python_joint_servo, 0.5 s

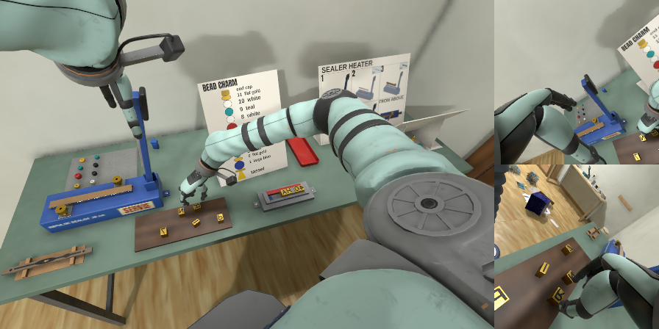R joints 63 53 -88 86 121 -36 -44, 463 -153 63, 0 0 -100, 21 98 0, 21, tips 13 16 105, 13 63 106, 5 36 62. L joints 128 31 -92 97 115 -89 121, 435 -75 427, 0 0 -100, -100 0 0, 81, tips 13 10 103, 18 -89 104, 3 -90 105. Torso joints 335. Base. Camera 81 -49 662, 52 -40 -76, -59 -81 3
right.servo_j([1.102, 0.926, -1.533, 1.507, 2.117, -0.630, -0.768])
right.gripper.move(0.021)
right.move_thumb(0.013, 0.016, 0.105)
right.move_index(0.013, 0.063, 0.106)
right.move_middle(0.005, 0.036, 0.062)
left.servo_j([2.241, 0.534, -1.609, 1.701, 2.000, -1.548, 2.115])
left.gripper.move(0.081)
left.move_thumb(0.013, 0.010, 0.103)
left.move_index(0.018, -0.089, 0.104)
left.move_middle(0.003, -0.090, 0.105)
torso.move(0.335)
base.move(0.000, 0.000, 0.000)

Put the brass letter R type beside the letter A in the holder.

right.servo_j([1.073, 0.905, -1.525, 1.477, 2.107, -0.618, -0.790])
left.servo_j([2.239, 0.533, -1.609, 1.700, 1.998, -1.547, 2.115])
